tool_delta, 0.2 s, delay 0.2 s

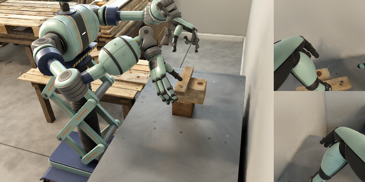R 101 536 763, 62 77 -16, -30 4 -95, 96, tips 15 -13 123, 21 106 124, 4 106 125, -13 107 122. L 160 486 965, -14 80 -58, -95 6 31, 50, tips 15 -3 124, 15 -91 125, 6 -44 73, -10 -40 65. Camera 788, -4 58 82, 100 8 0

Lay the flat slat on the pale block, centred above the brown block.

R500500500t500500500i500500500m500500500 L503500476500500500501t500500500i500500500m500500502r500500501
